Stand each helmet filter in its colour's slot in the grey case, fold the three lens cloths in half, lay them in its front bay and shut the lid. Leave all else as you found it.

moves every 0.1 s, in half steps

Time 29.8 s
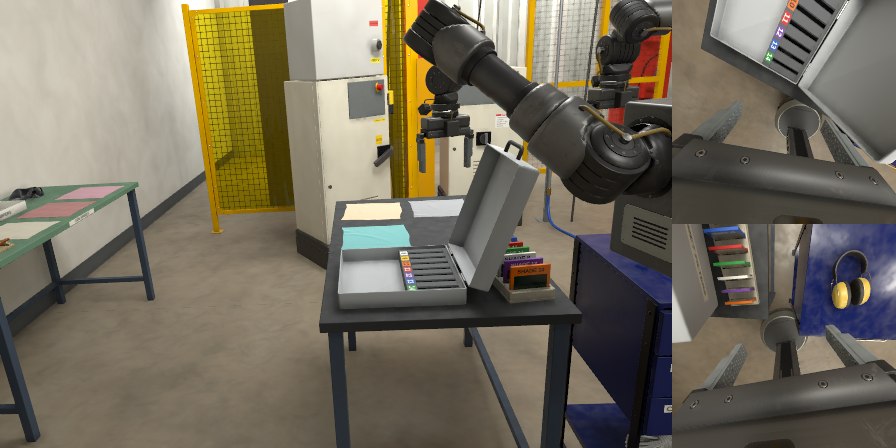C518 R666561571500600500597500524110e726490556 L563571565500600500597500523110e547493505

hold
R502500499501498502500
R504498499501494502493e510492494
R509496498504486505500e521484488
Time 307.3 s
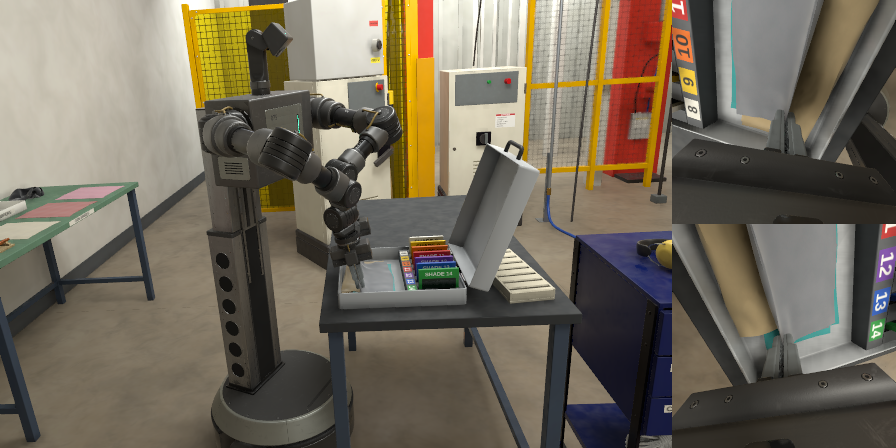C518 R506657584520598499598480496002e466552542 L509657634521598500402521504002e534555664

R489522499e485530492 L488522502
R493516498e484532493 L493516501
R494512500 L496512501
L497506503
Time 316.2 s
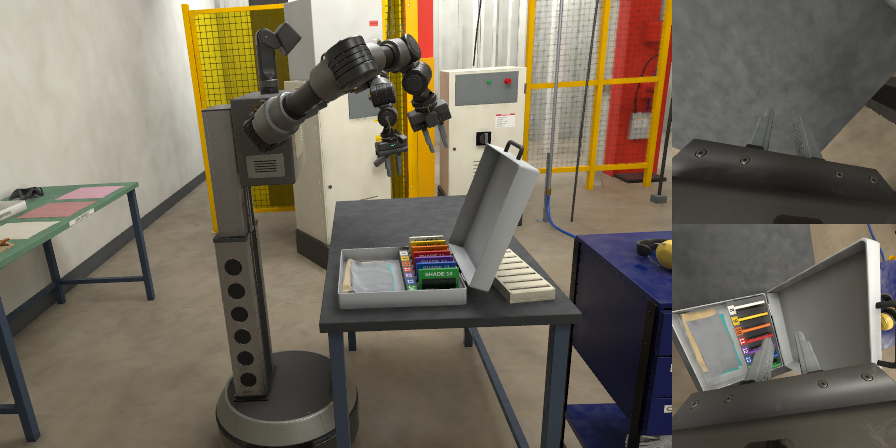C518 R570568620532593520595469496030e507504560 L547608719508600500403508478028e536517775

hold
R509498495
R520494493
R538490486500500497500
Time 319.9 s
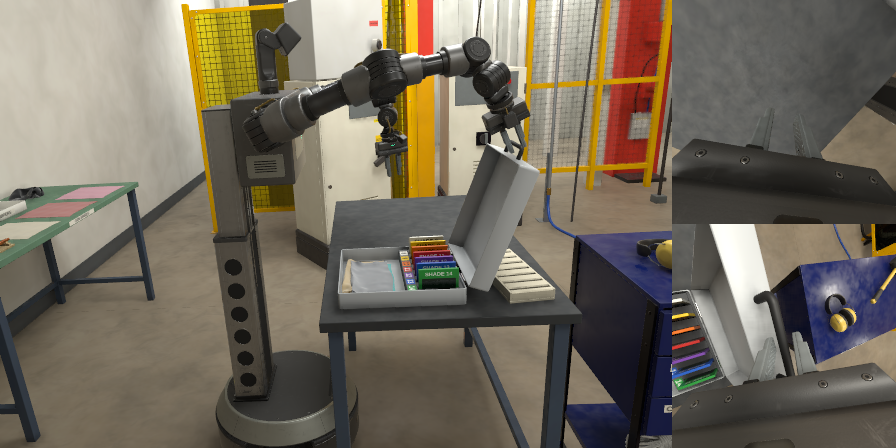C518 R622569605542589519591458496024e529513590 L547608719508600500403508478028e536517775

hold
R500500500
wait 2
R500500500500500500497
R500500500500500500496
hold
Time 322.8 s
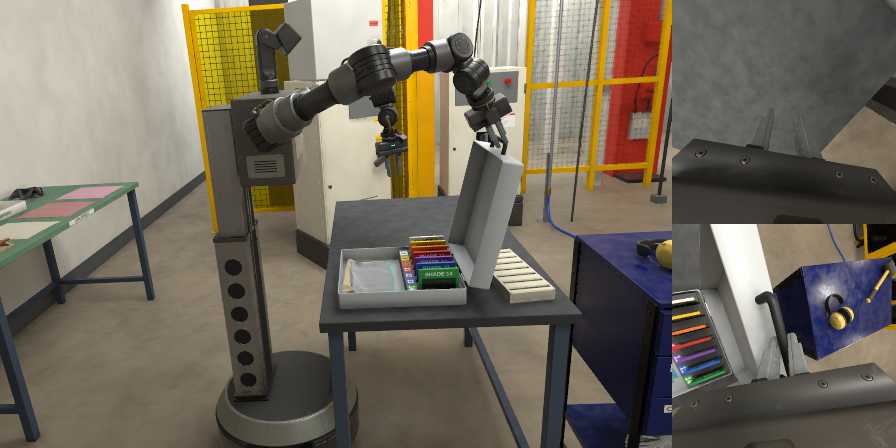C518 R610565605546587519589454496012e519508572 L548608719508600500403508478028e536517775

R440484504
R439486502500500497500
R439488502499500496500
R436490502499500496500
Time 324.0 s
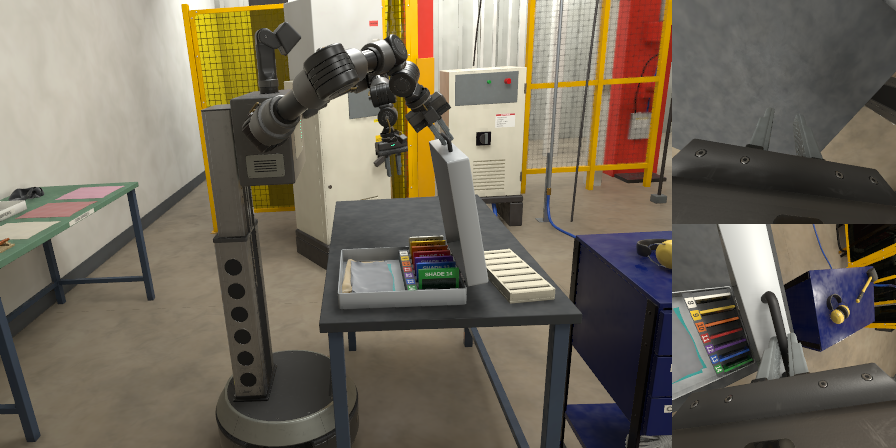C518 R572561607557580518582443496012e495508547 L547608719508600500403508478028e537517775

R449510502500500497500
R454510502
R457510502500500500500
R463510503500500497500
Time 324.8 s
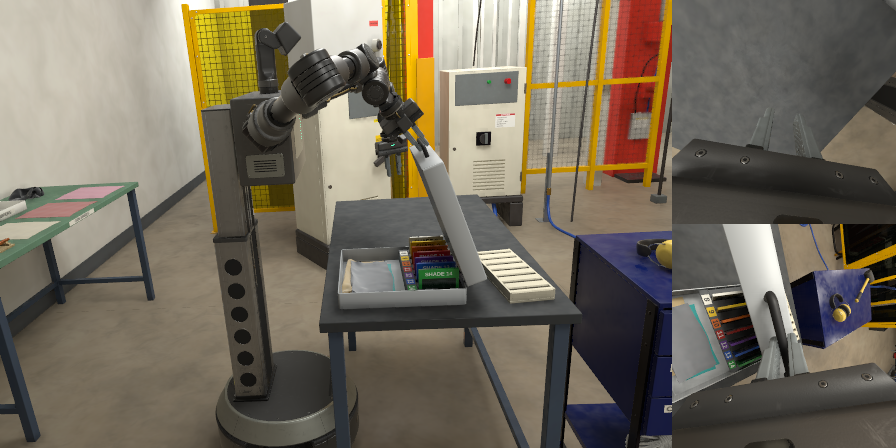C518 R556564607560578518579439496012e487510541 L547608719508600500403508478028e537517775

hold
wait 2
R503502500
hold
R506502500 B498500500
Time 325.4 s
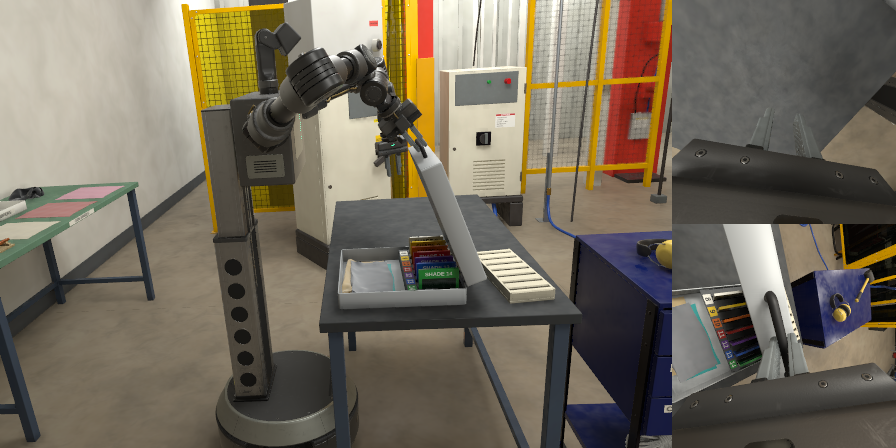C518 R556564607560578518579439496012e486510541 L547608719508600500403508478028e536517775

R508502501 B497500500
R508502501 B497500500
R511502501 B496500500
R514502501 B495500500
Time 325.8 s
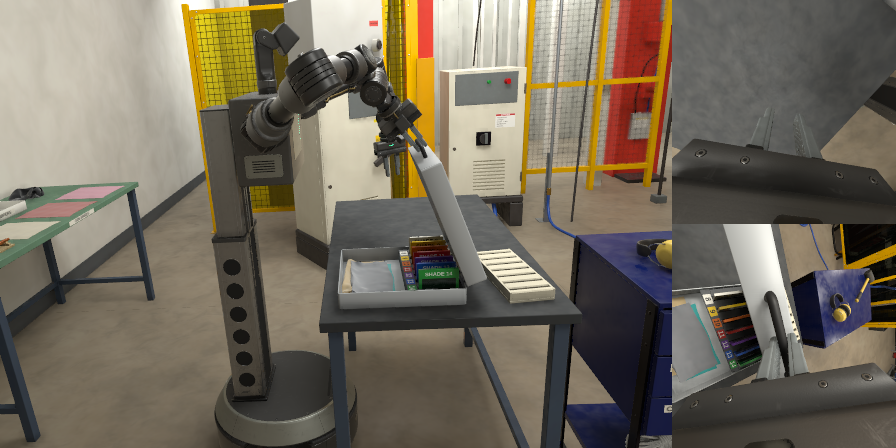C518 R556564607560578518579439496012e486510541 L546608719508600500403508478028e535517775

R514502501 B494500500
R516502500 B494500500
R518502500 B493500500
R520502502 B492500500
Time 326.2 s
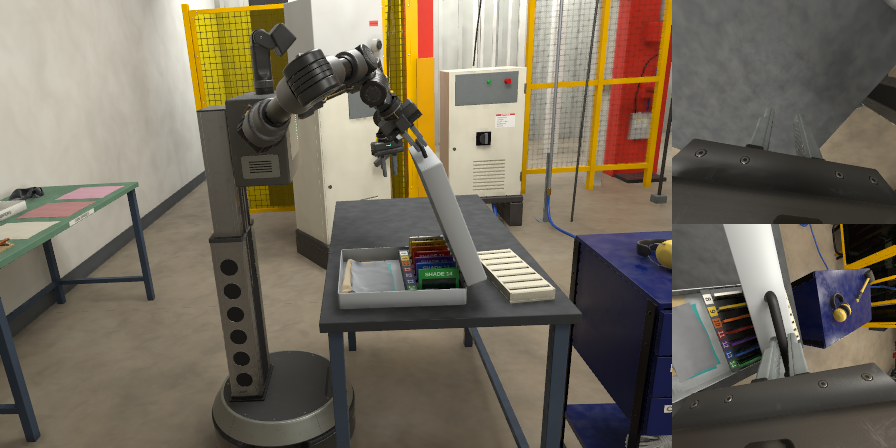C518 R556564607560578518580440497012e484510542 L543608719508600500403508478028e532517775

R521502500 B491500500
R521502500 B490500500
R524502501 B490500500
R524502501 B489500500
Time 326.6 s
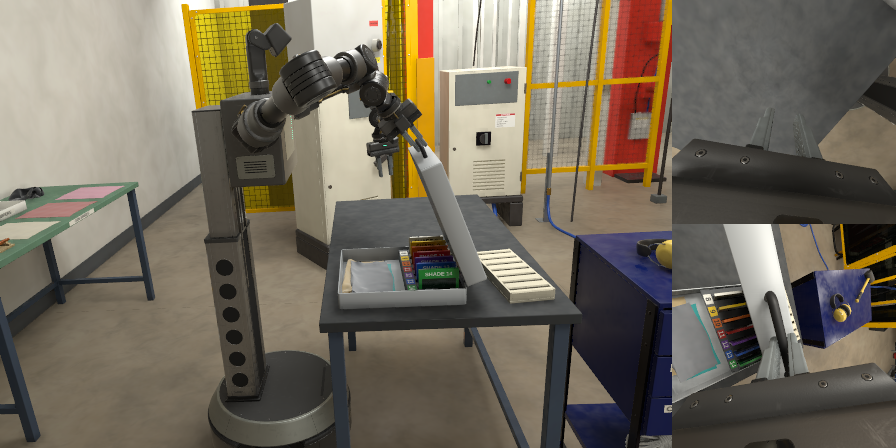C518 R556564607560578518580439497012e482511543 L540608719508600500403508478028e528517775

R527502501 B488500500
R528502499 B488500500
R530502501 B488500500
R531502500 B487500500
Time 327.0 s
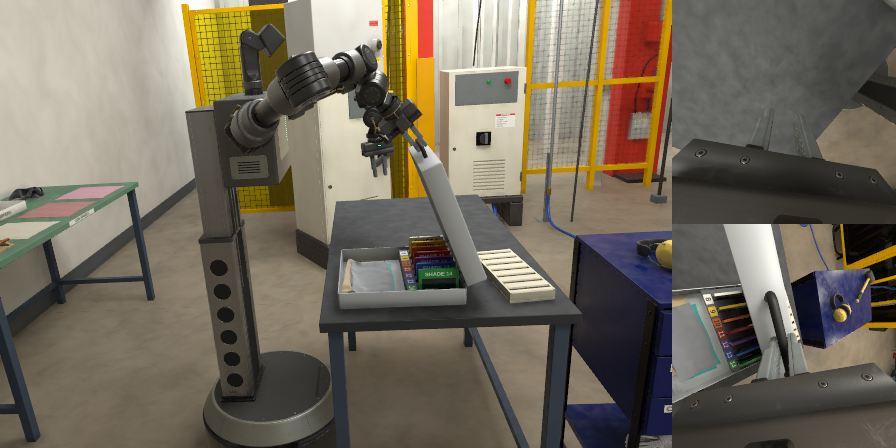C518 R556564607560578518580440497012e480511545 L534608719509600500403508478028e523517775

R531502500 B486500500
R531502500 B485500500
R533502501e515496511 B485500500
R534502500e516496513 B485500499
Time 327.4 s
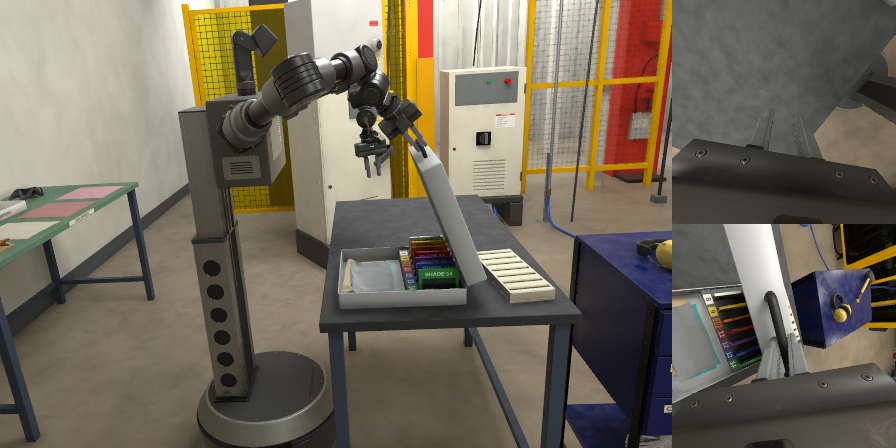C518 R556564607560578518580440497012e477511547 L528608720509600500403508478028e517517776

R537502500e516498513 B484500499
R537502500e516500513 B484500500
R536502499500500500500 B484500500
R536502499 B483500500
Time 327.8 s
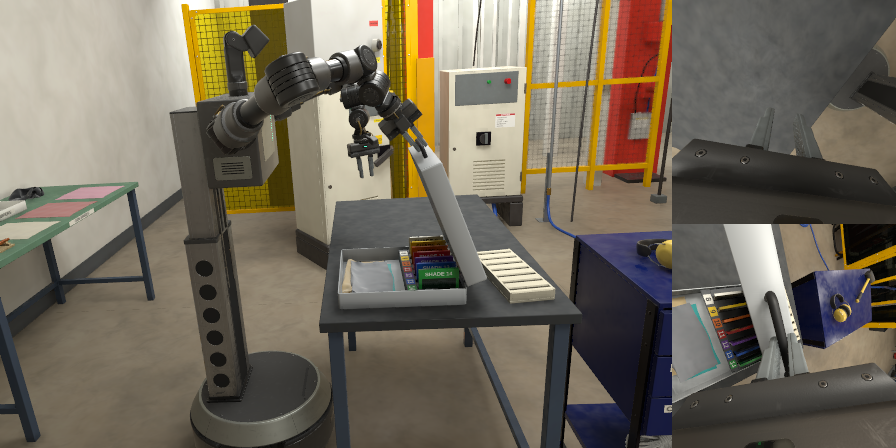C518 R556564607560578518580440497012e473511550 L521608720509600500403508478028e510517776

R538502499 B482500500
R537502497 B483500500
R538502499 B483500500
R540502498 B482500500
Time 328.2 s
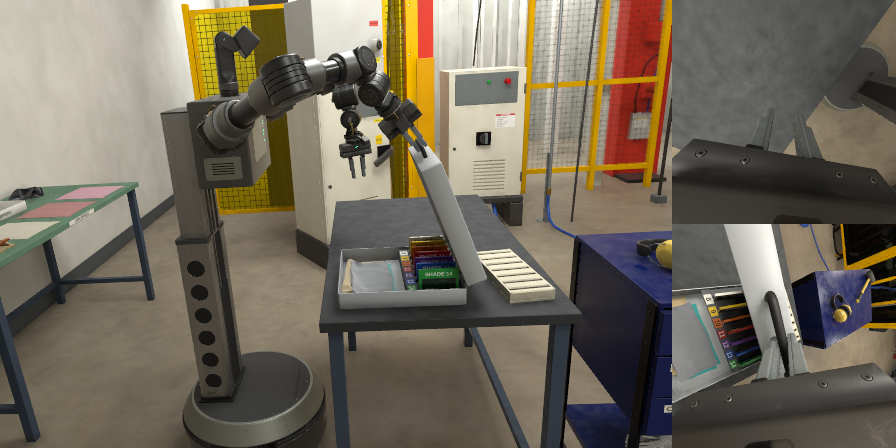C518 R556564607560578519580440497012e469511553 L513608720509600500403508478028e503517776

R538502499 B482500500
R538502499 B482500500
R538502499 B483500500
R538502499 B483500500
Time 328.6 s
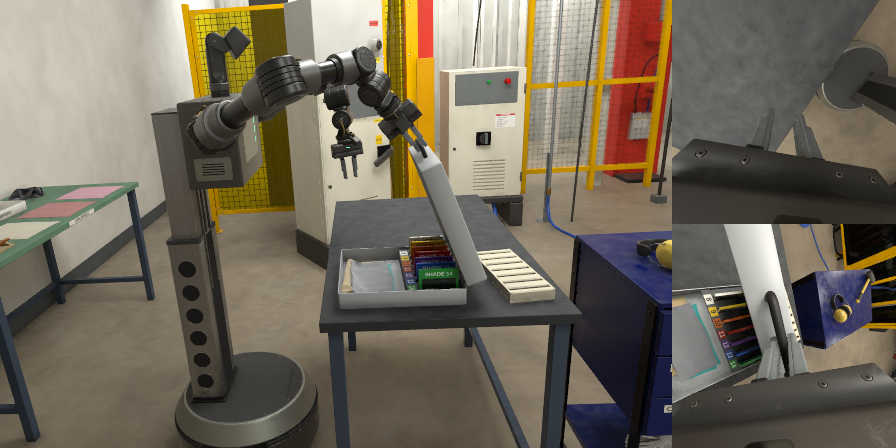C518 R556564607560578519580440497012e466512557 L506608720509600500403508478028e495517776

R538502499 B482500500
R540502498 B482500500
R537502497 B483500500
R538502499 B483500500
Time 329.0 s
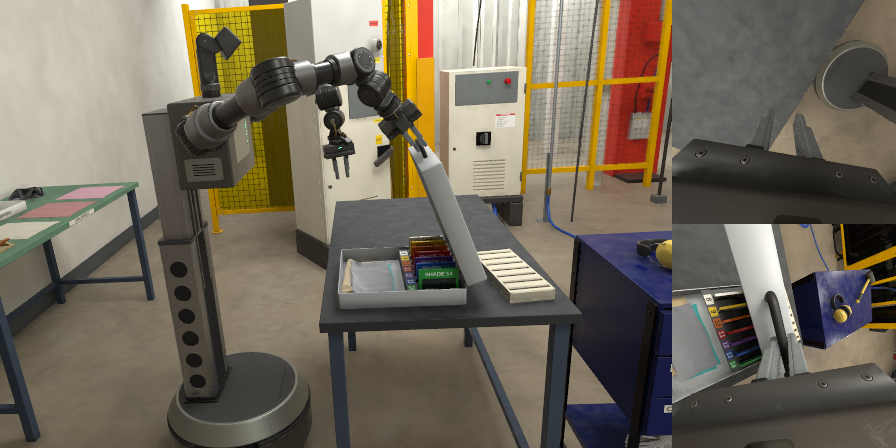C518 R556564608560578519580440497012e463513561 L498608721509600500403508478028e488517777

R538502499e518494524 B483500500
R536502499 B483500500
R536502499 B483500500
R536502499 B484500500
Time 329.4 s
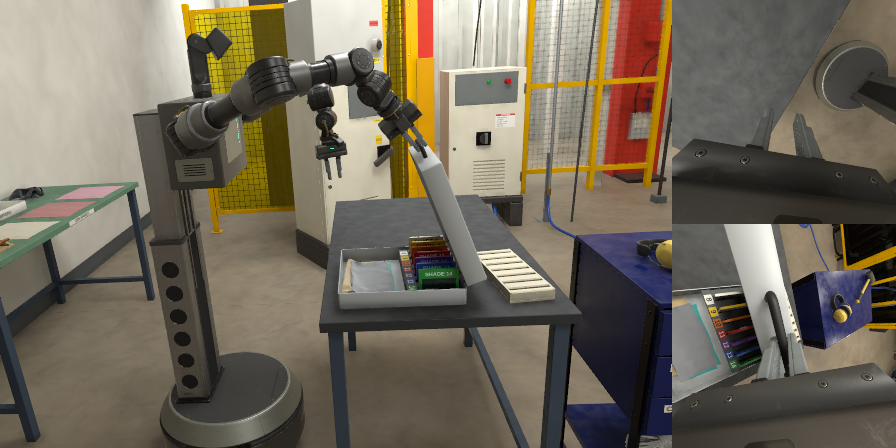C518 R555564608560578519580440497012e459512567 L491608721508600500403508478028e480517777

R536502499 B485500500
R536502499 B485500500
R533502498 B485500500
R531502497 B485500500
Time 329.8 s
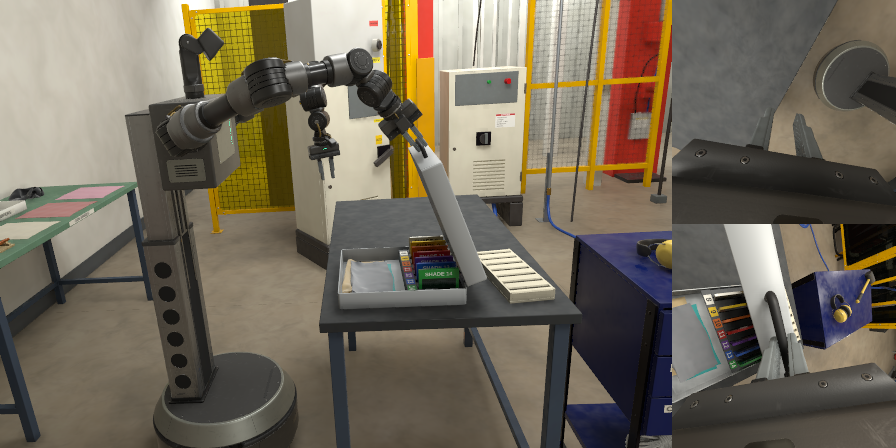C518 R556564608560578519580440497012e457513572 L484608721509600500403508478028e474517777

R530502498 B486500500
R530502498 B487500500
R528502499 B487500500
R530502498 B487500500
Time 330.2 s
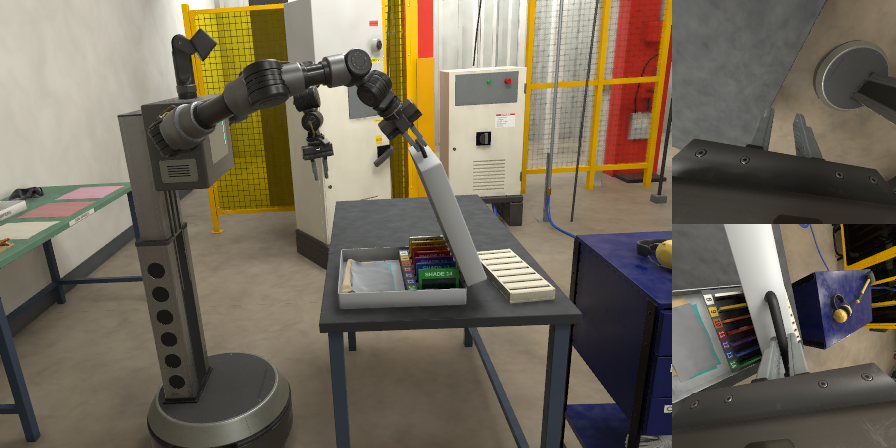C518 R556564608560578519580440497012e454514578 L479608722509600500403508478028e468517778

R526502499 B488500500
R524502498 B489500500
R523502499 B490500500
R521500497 B491500500
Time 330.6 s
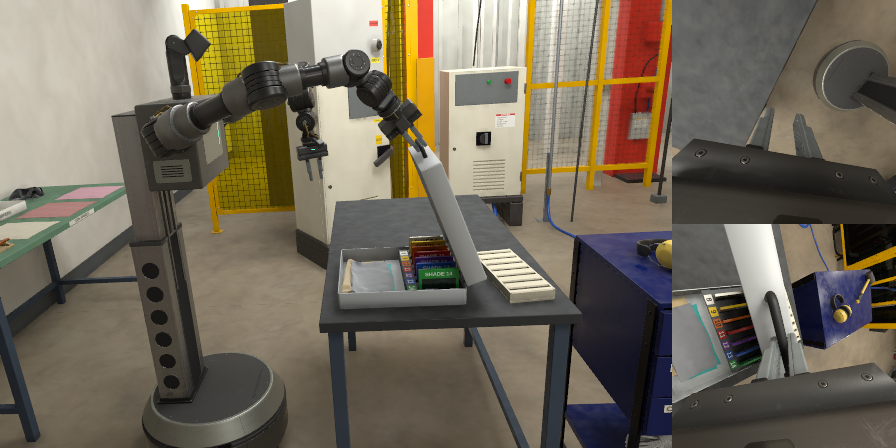C518 R555564608560578519580440497012e453515583 L474608722509600500403508478028e463517778

R520500499 B491500500
R520500499 B492500500
R517502499 B493500500
R514502498 B493500500
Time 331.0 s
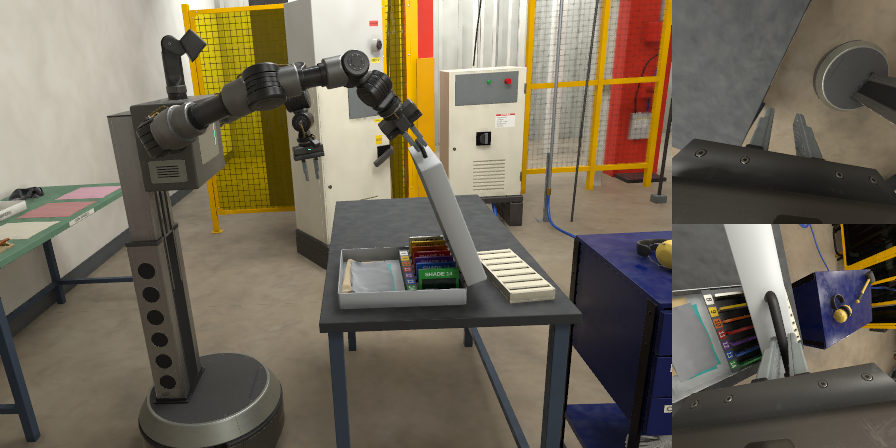C518 R556564608560578519580440497012e452516589 L470608722508600500403508478028e460517778

R514502498 B494500501
R512502498 B495500501
R510500499 B496500500
R508500501 B497500500
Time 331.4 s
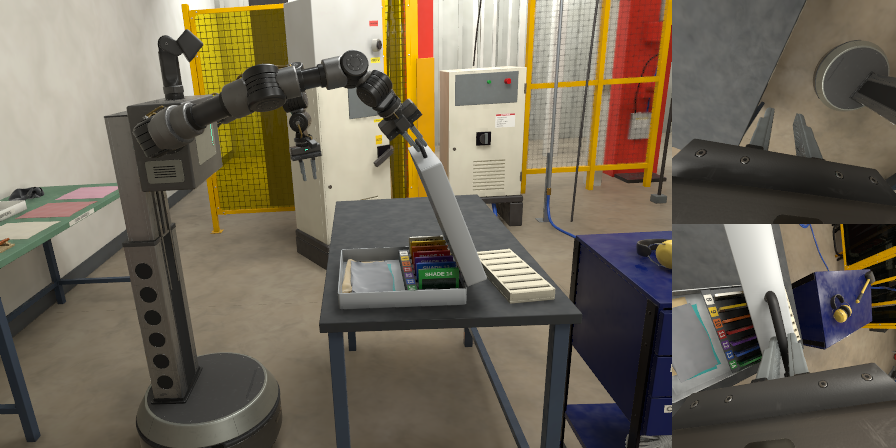C518 R556564608560578519580440497012e451516592 L468608722509600500403508478028e457517778

R507500499 B497500500
R506500500
hold
hold
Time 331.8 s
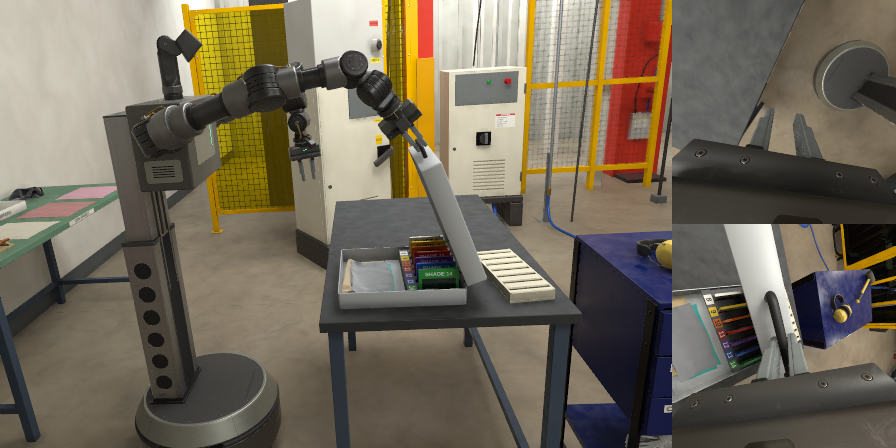C518 R556564608560578519580440497012e451517594 L467608722508600500403508478028e456517778

R500502500
R493504501
R484508500499500498500
R477510501
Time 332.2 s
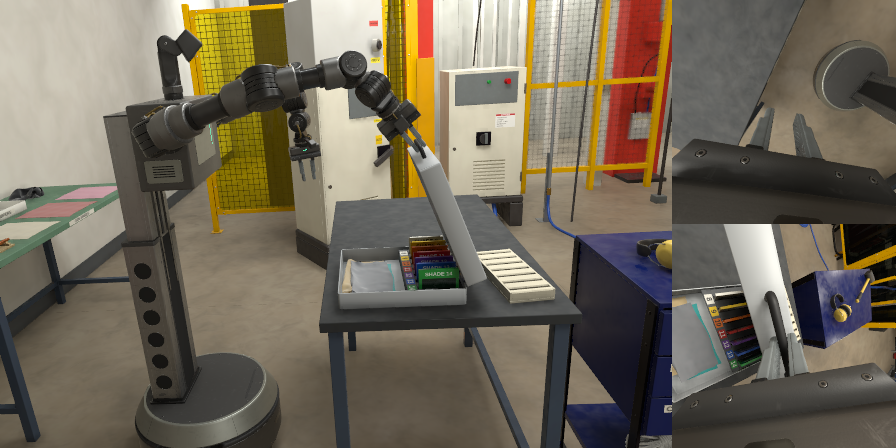C518 R554564608560578518579439497012e450516591 L467608722508600500403508478028e456517778

R473512502500500497500
R470512502
R467514502500498497500
R466516503
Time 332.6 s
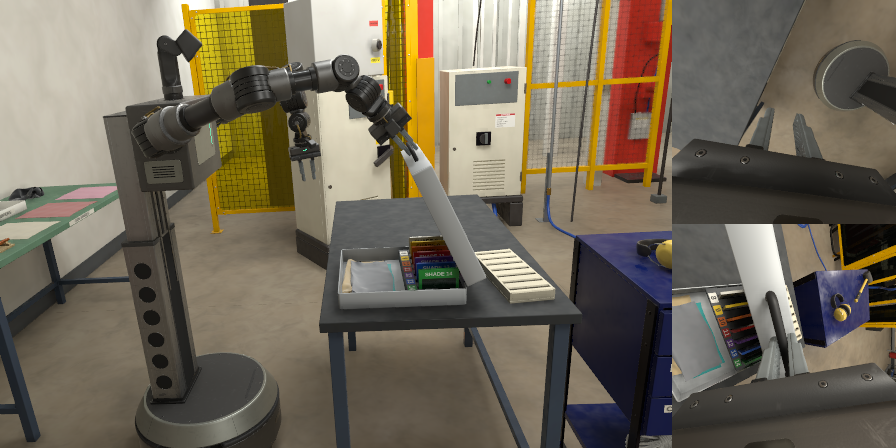C518 R548566608562576518578437497012e445516580 L467608722508600500403508478028e456517778

R461518504500500497500
R459520504500500497500
R456522503500500497500
R456524503500498497500
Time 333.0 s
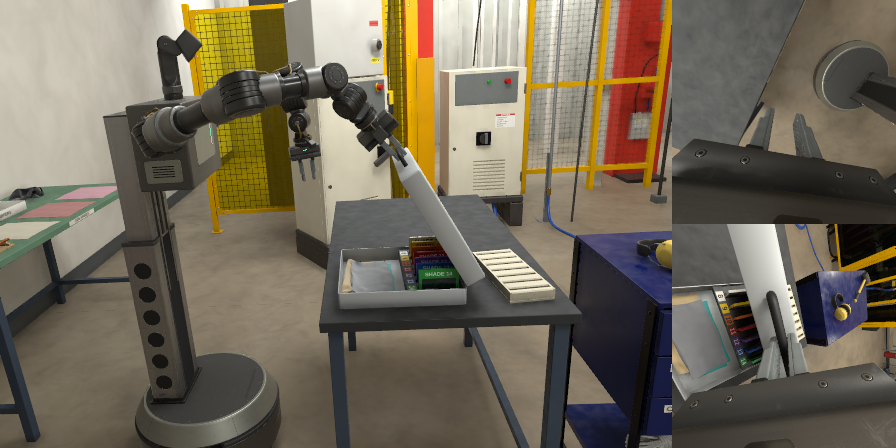C518 R540570608564574518576435497012e440518570 L467608722508600500403508478028e456517778

R453526503500498497500
R453530503500500497500
R450532503500500497500
R450536503499500496500
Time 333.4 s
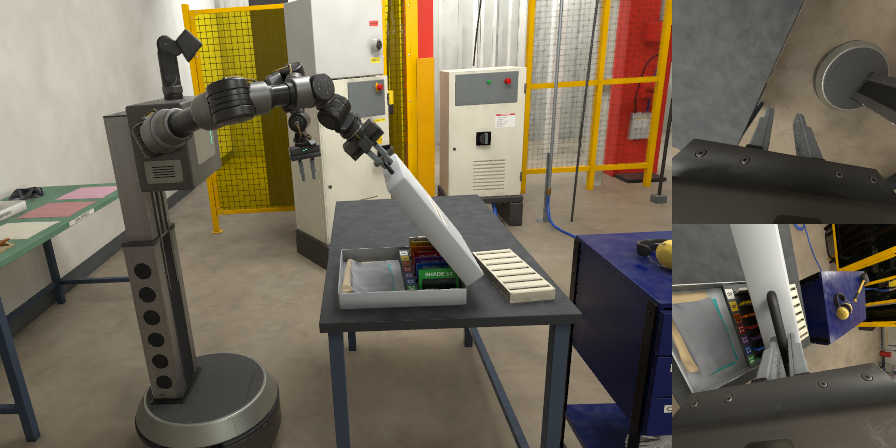C518 R530575609567573518574433497012e434522561 L467608722508600500403508478028e456517778

R450538503500498494500e472518464
R450540503500498494500
R450542503
R452546502499500496500
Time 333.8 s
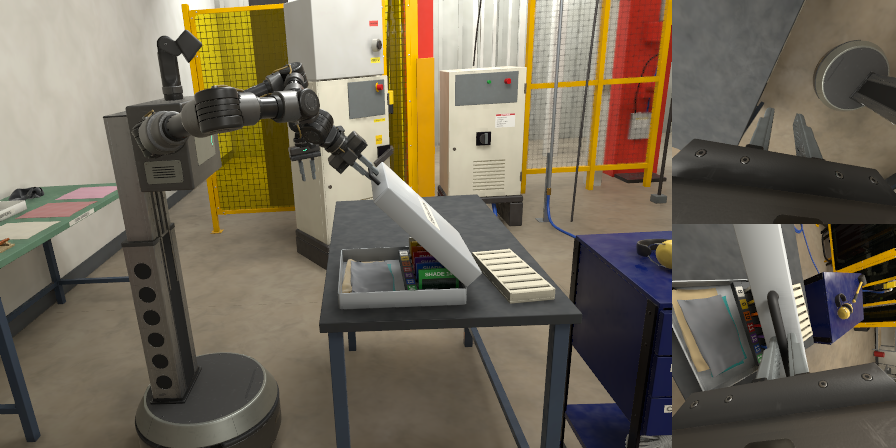C518 R520583609569570518571430497011e428526553 L467608722508600500403508478028e456517778

R453548503500500494500
R453550503500500494500
R454552502499500496500
R457554502499500496500
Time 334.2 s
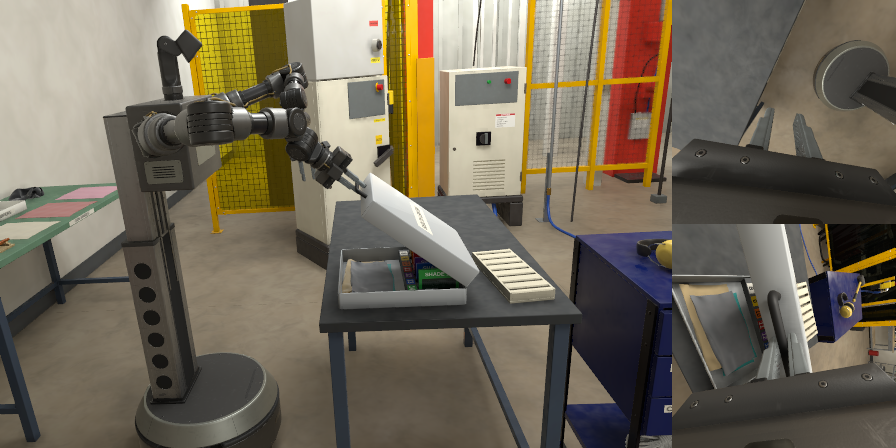C518 R510593609572567518568427497011e424533548 L467608722508600500403508478028e456517778

R459554501500500494500
R460556502500500494500e482536481
R462558501500500494500e480536483
R464558501500500494500
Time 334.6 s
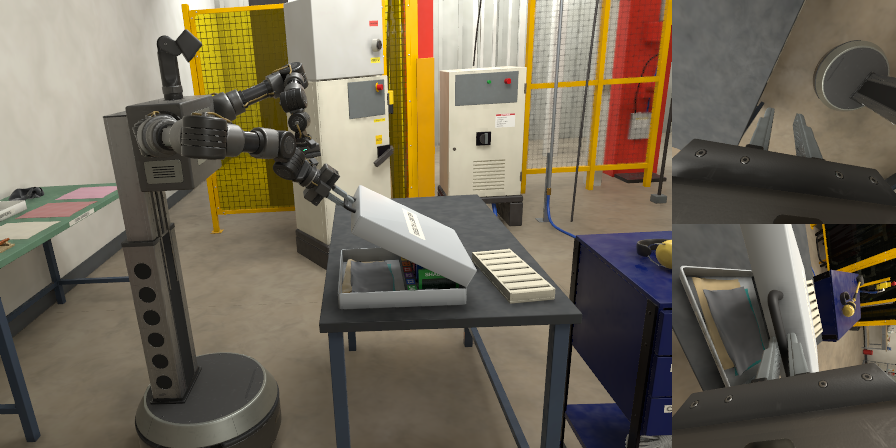C518 R502604610575564517565424498011e420540544 L467608722508600500403508478028e456517778

R467558502500500494500
R470556502500500494500
R473556502
R476556502502498496500
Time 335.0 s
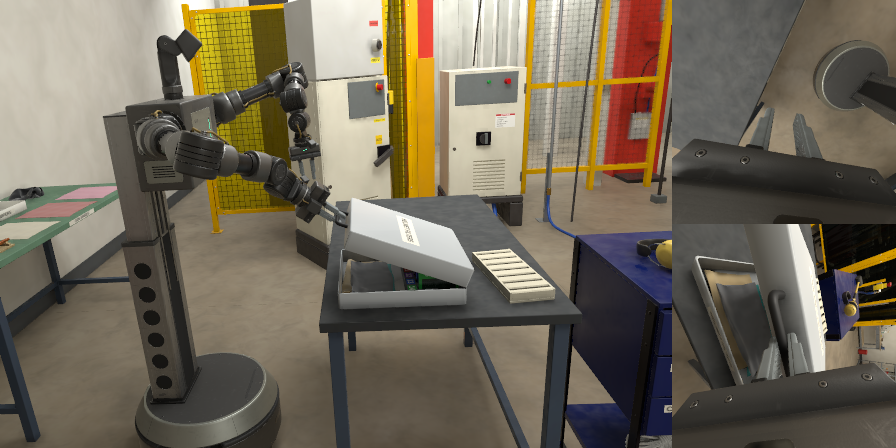C518 R497614610577561517562422498012e416550542 L467608722508600500403508478028e456517778

R477554501500498494500
R480552501500500494500
R482550500e489540499
R484548500502500496500e491538502
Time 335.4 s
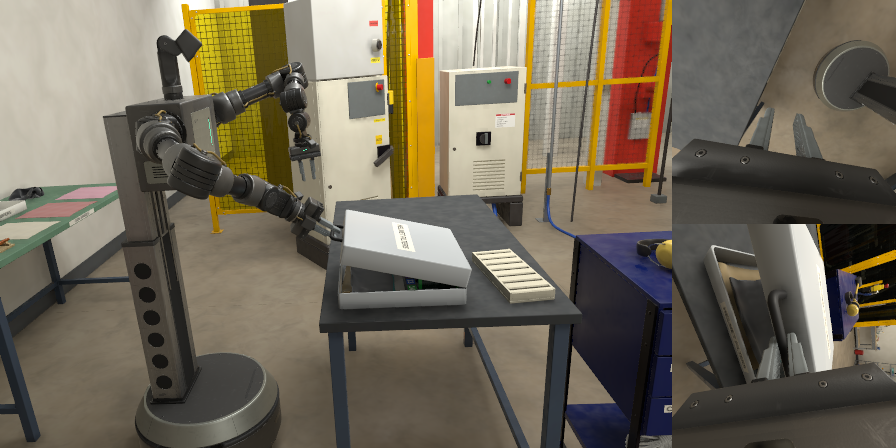C518 R492626610579558518559420498011e413559540 L467608722508600500403508478028e456517778

R487546500500500494500e493540504
R487544500e495540507
R490542501500500497500e498534507
R490538501500500497500
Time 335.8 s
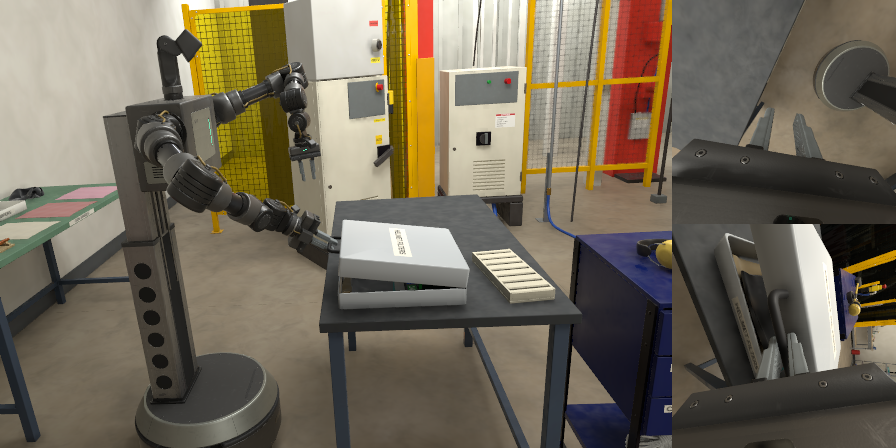C518 R489636610581556518557418498012e412567541 L467608722508600500403508478028e456517778

R493534501500500497500
R493532501500500497500
R494528500500500497500
R494524500
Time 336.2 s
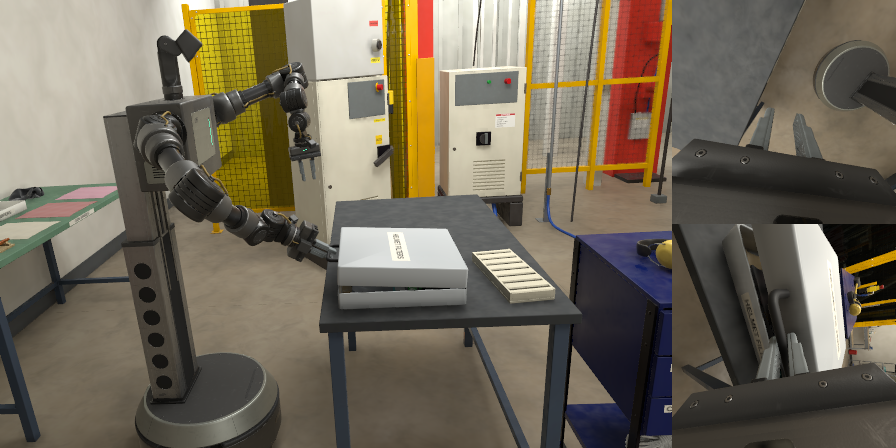C518 R488642610583554518555416498012e412573543 L467608722508600500403508478028e456517778

R496520501
R497512500500500500500
hold
hold
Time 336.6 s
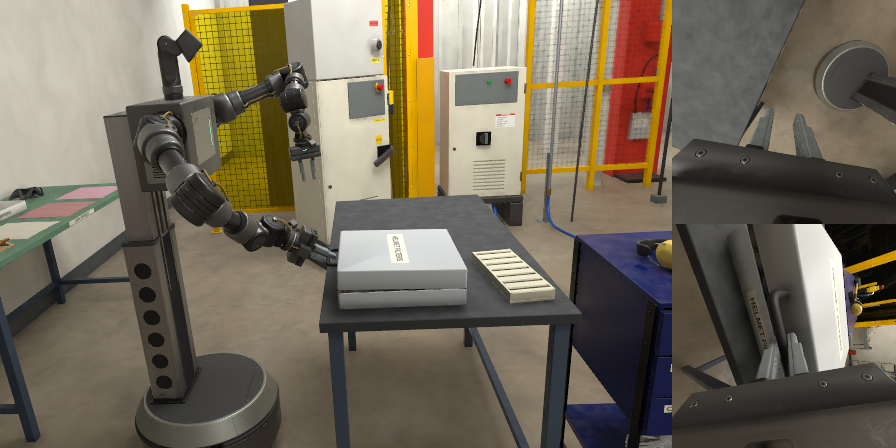C518 R488645610583553518554416498012e412575544 L467608722508600500403508478028e456517778

R498504501
R497508500502500499500
R497512500
R497510500
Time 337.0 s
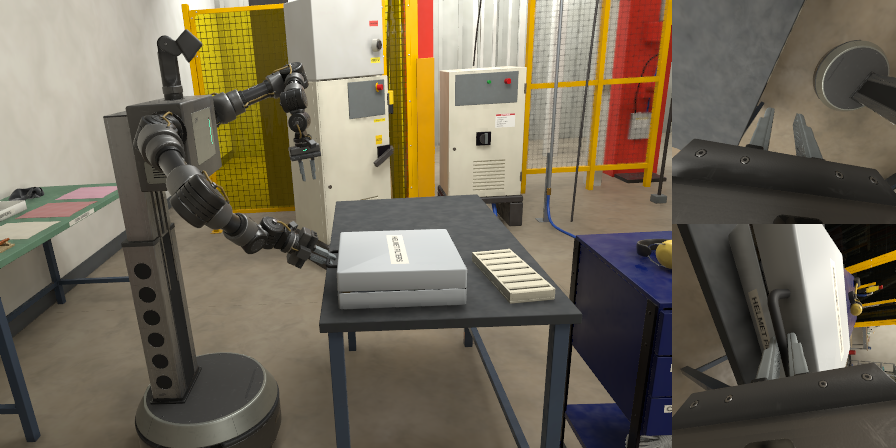C518 R488647610583553518554416498012e411577544 L467608722508600500403508478028e456517778

R497508500500500500500
R497508500
R497508500500500500500
R497508500
